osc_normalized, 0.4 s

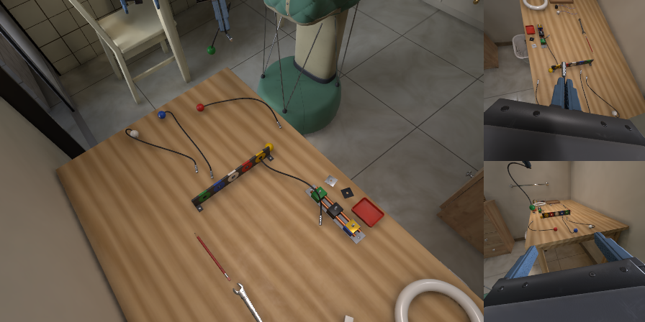R 680 -248 948, 35 93 -15, 93 -32 18, 110. L 679 294 1127, 33 62 -71, 88 -48 -1, 4. Camera 1079 893 1642, -27 -43 -86, -74 66 -10

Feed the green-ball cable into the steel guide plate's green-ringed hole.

[0.008, 0.009, -0.004, 0.000, 0.000, 0.000, -1.00, 0.579, 0.087, 0.037, -0.003, -0.003, 0.038, 1.00]
